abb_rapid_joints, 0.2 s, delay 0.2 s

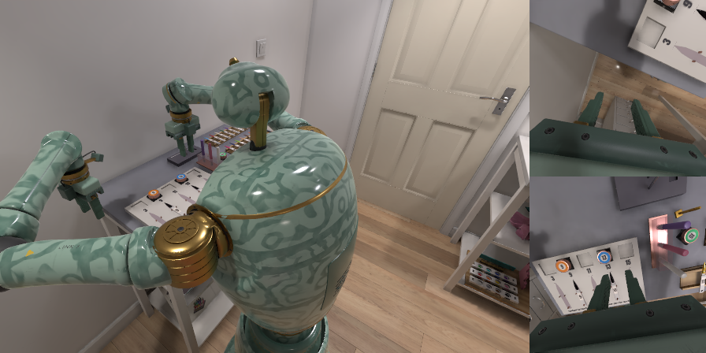R joints 111 27 -78 98 145 -130 120, 509 -99 138, 0 1 -100, -1 -100 -1, 27. L joints 100 45 -74 98 137 -131 20, 541 239 83, 0 0 -100, -99 -16 0, 50. Torso joints 206. Base. Camera -169 420 625, 44 -68 -59, -82 -57 3
T_ROB_R: MoveAbsJ [111.2,27.2,-78.2,98.0,145.4,-130.0,119.7], vmax, fine, tool0;
T_ROB_R: g_MoveTo 26.9;
T_ROB_L: MoveAbsJ [100.3,45.1,-73.7,98.5,136.7,-130.9,19.8], vmax, fine, tool0;
T_ROB_L: g_MoveTo 49.6;
Set_torso [206.4];
Set_base [0.0,0.0,0.0];

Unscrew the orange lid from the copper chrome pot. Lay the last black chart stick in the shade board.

T_ROB_R: MoveAbsJ [111.6,46.0,-77.1,114.2,150.1,-130.9,118.3], vmax, fine, tool0;
T_ROB_L: MoveAbsJ [95.5,37.1,-66.8,98.5,139.4,-139.6,-14.2], vmax, fine, tool0;
Set_base [0.0,0.1,0.0];
